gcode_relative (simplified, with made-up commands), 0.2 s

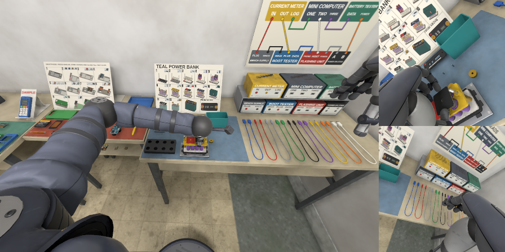R 444 -193 440, 0 0 -100, 100 0 0, 96, tips 15 -12 123, 21 106 124, 4 106 125, -13 107 122, -28 104 102. L 548 133 91, -1 7 -100, -95 -30 -1, 22, tips 16 -21 107, 17 -70 109, 6 -45 63, -10 -43 56, -22 -42 51. Base. Camera 126 28 620, 66 24 -71, 34 -94 0

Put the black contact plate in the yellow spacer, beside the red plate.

T2 G91 G1 X0.4 Y-0.3 Z-2.9 A1.6 B0.0 C0.5 S7.3
